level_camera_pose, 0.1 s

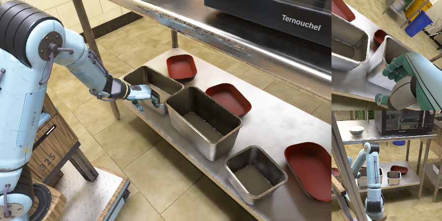R -144 695 730, 17 98 5, 88 -18 44, 39, tips 15 20 124, 21 74 125, 4 74 125, -12 75 122, -27 77 109. Camera 866, -7 71 70, 100 10 0
R464674433517598505588482544039t500500500i500500500m500500500r500500500l500500500

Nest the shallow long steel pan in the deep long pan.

R458675450518598509580480557040
